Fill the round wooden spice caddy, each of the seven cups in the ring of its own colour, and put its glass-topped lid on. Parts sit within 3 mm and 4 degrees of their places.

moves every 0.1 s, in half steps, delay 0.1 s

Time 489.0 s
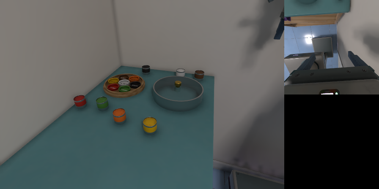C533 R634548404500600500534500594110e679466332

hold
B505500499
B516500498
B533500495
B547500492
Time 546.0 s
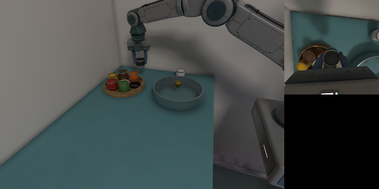C533 R490582446502599512598500482049e562512390

R469506414498502499500
R475510434
R483512457
R493510478
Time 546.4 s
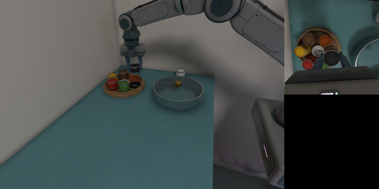C533 R485584430503599511598499482049e559509383

hold
hold
hold
R500528500
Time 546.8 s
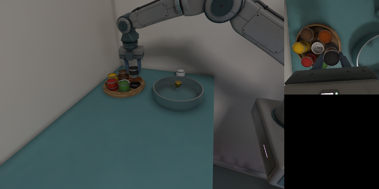C533 R484585429503599511598500482049e559509382

R500556500
R500566500
R500552500502500501500
R502538501
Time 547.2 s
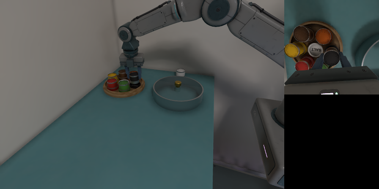C533 R484596429503599511598500482049e557512383

R502526501
R502514501
hold
hold
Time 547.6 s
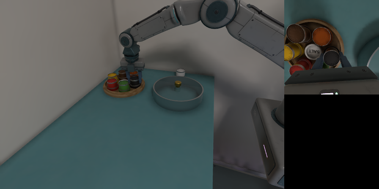C533 R484599429502599512598500482049e557513383

R500500500500500500510
R500500500500500500508
hold
hold
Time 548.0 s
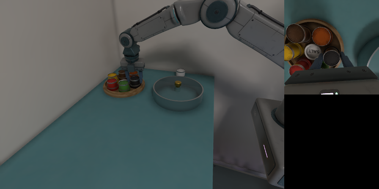C533 R484599429502599512598500482057e557513383

R500490500
R500472500
R502452501
R509438504
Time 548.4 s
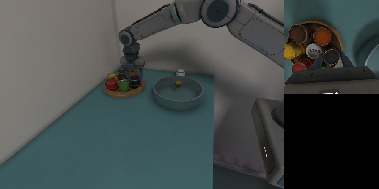C533 R484593429502599512598500482057e558512382

R531442511500498500515e532458503
R562456523503496499500e548440504
R588476534506496499500
R599492539506496499500
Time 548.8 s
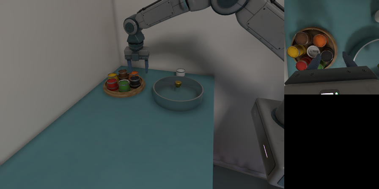C533 R495585433502599514599500484072e566501383

R604504539506494499500
R604510539506494499500
R606512541506494499500
R604514539506496499500
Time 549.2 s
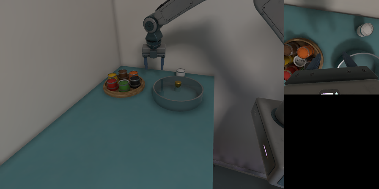C533 R516587441501598518599501488072e578490383

R606514541507496497500
R604512539507496497500
R601512537506494499500
R596512537506494499500
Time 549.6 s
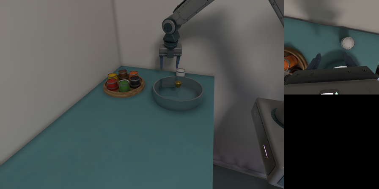C533 R539590451501597523600501492072e587484384

R581510531
R560508522
R537506513
hold
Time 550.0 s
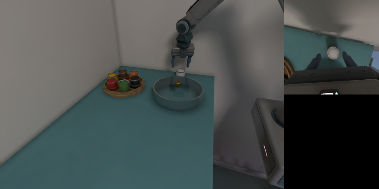C533 R549592455502597524600500493072e593482385

hold
hold
hold
R497526501
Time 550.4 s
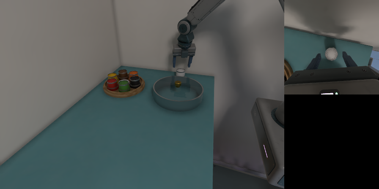C533 R550591455502597524600500493072e593482386

R496552499
R497560501
R499544502
R500522500
